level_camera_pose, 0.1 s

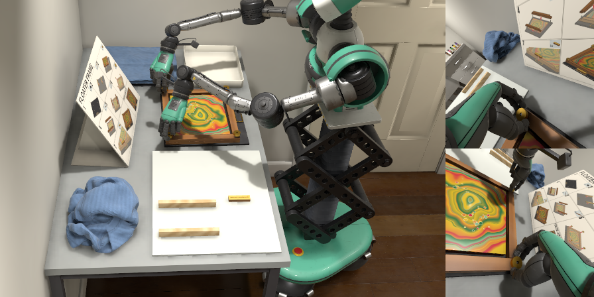R -141 1250 1898, 0 100 -1, -33 -1 -94, 20, tips 15 29 125, 24 64 126, 6 64 125, -9 40 66, -21 39 59. L -106 1252 1608, -1 100 0, 40 0 92, 21, tips 15 -28 124, 24 -64 125, 6 -65 125, -10 -40 66, -21 -39 60. Base. Camera 1300, 4 63 78, 100 -7 0
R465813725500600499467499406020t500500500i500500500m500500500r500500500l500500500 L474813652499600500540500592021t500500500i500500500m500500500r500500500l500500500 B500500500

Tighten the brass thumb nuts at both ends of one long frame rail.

R465813725500600500441500419006t500502499i500498500m500497500 L474813652500600500564500577022t500502500i500504500m500499500
